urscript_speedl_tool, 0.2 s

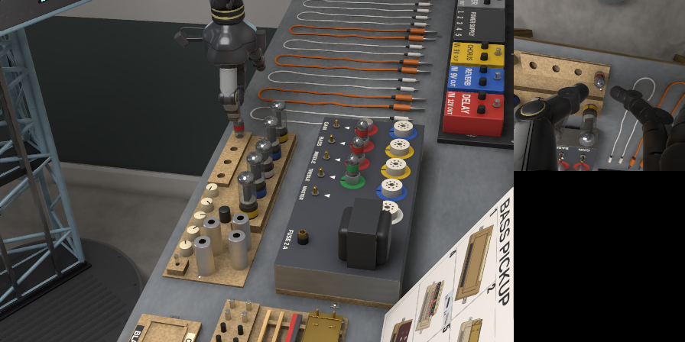R -91 786 1295, 0 100 0, 15 0 99, 30, tips 0 -27 176, 30 125 157, 0 25 178, -30 125 157. Camera 867, -4 59 80, 100 7 0

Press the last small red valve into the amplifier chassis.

speedl(in_tool([0.000, 0.000, 0.000, 0.00, 0.00, 0.00]), a=5)
rq_move(205)
set_thumb([0.000, 0.000, 0.000])
set_index([0.000, 0.000, 0.000])
set_middle([0.000, 0.000, 0.000])
set_ring([0.000, 0.000, 0.000])
